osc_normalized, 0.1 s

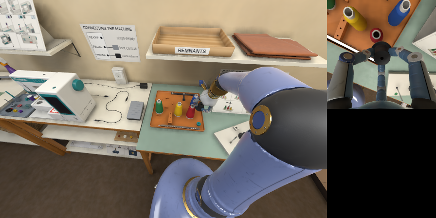R 484 -10 968, 32 11 -94, 3 -99 -11, 31, tips 0 -24 146, 22 12 146, -19 11 146. Base. Camera 16 160 1469, 64 7 -77, 11 -99 0

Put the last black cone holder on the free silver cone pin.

[-0.087, -0.112, -0.009, 0.001, 0.004, 0.001, 0.77, 0.000, 0.000, 0.000, 0.000, 0.000, 0.000, 0.000, 0.000, 0.000, 0.000, 0.000, 0.000]
